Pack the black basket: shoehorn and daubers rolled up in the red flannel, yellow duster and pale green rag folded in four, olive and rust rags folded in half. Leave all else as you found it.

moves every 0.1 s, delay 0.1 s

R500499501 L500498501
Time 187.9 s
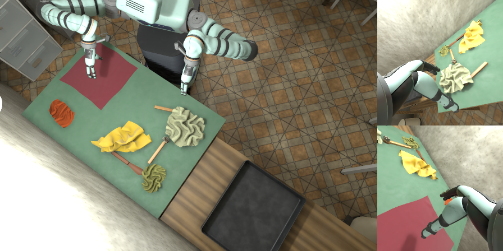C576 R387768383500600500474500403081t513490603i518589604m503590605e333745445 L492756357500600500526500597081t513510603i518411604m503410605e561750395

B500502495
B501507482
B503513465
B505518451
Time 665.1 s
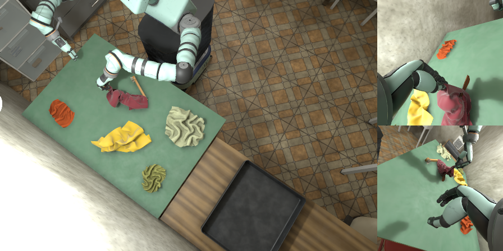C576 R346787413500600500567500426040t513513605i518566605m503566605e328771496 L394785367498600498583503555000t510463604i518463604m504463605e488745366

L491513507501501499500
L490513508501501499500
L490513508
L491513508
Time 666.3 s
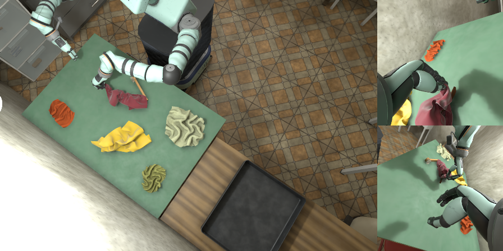C576 R346787413500600500567500426040t513513605i518566605m503566605e328771496 L384798373500600500584500554000t510463604i518463604m504463605e476750367

hold
L502499500
hold
hold
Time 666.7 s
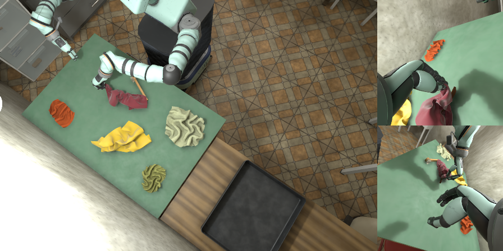C576 R346787413500600500567500426040t513513605i518566605m503566605e328771496 L384798373500600500584500554000t510463604i518463604m504463605e477750366

hold
hold
hold
hold
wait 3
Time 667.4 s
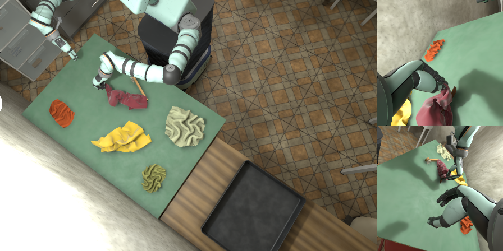C576 R346787413500600500567500426040t513513605i518566605m503566605e328771496 L384798373500600500584500554000t510463604i518463604m504463605e477750366

hold
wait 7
Lt506475486i497514492m501505495
Lt504496496i500497499m500492500
Lt503517501i500478502m500477501
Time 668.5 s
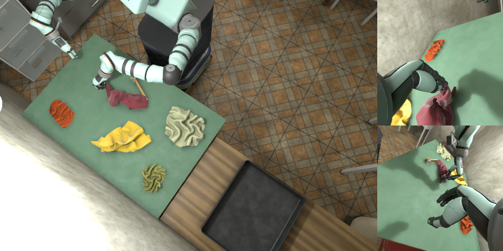C576 R346787413500600500567500426040t513513605i518566605m503566605e328771496 L384798373500600500584500554000t510461603i518463604m502460605e477750366

Lt503524502i500476502m500480501
Lt504529502i499477501m500486500
Lt501515500i499487499m501491499
Lt500504500i500495500
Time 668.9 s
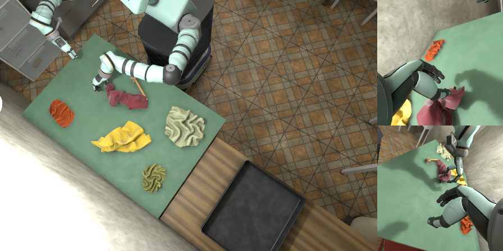C576 R346787413500600500567500426040t513513605i518566605m503566605e328771496 L384798373500600500584500554035t513486604i518438605m503440605e477750366

hold
hold
hold
hold
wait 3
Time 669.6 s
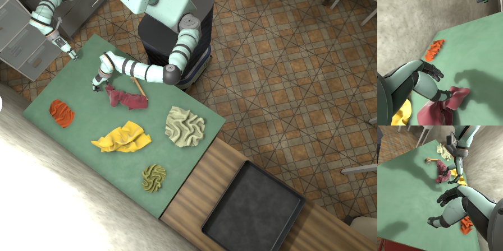C576 R346787413500600500567500426040t513513605i518566605m503566605e328771496 L384798373500600500584500554037t513485605i518436605m504436605e477750366

L501497500
L501495500
R502498500 L503487500
R504498499500499500500 L506478499500502500500
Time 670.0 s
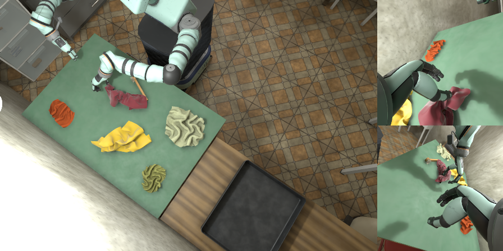C576 R346787413500600500567500426040t513513605i518566605m503566605e328771496 L384796373500600500584500554037t513485605i518436605m504436605e477749367

R508497496 L514474494500504500500
R513497492500499500500 L522476488500506500500
R518497488 L528484483500508500500e529500494
R520497487500499500500 L532493480500509500500e534506493
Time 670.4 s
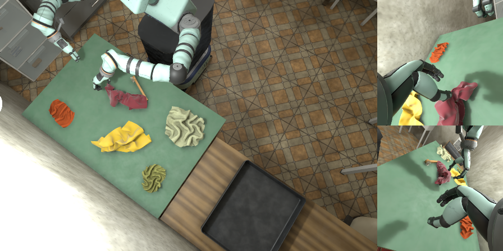C576 R351787409500600500568500427040t513513605i518566605m503566605e329771491 L392787368500600499588501547036t513485605i518436605m504436605e487747365

R520497487 L535498478500510500500e537508494
R521497486500499500500 L535498478500510500500e535509496
R521498486 L535498479500509499500
R521497486 L535498478500509499500
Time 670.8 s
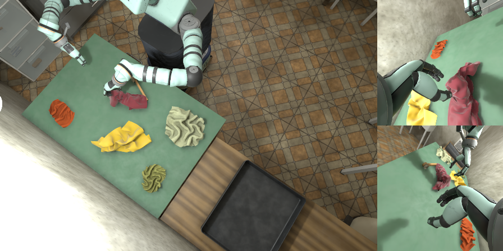C576 R360787403500600500569500428040t513513605i518566605m503566605e330772484 L408786358499600499594501533036t513485605i518436605m504436605e504750364

R521497486499499500500 L534498478500510500500
R521498487 L534498479501510500500
R521498487 L535499479500510499500
R520498486 L534499479500510499500
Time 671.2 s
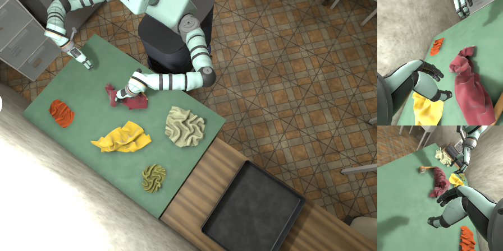C576 R369786396500600500570500428040t513513605i518566605m503566605e333771476 L423786348499600499598501518036t513485605i518436605m504436605e518753365

R520497486500499500500 L534498479500509499500
R521497487 L534498479500509500500
R522498486 L534500479500510500500
R523499485 L533503479500510499500
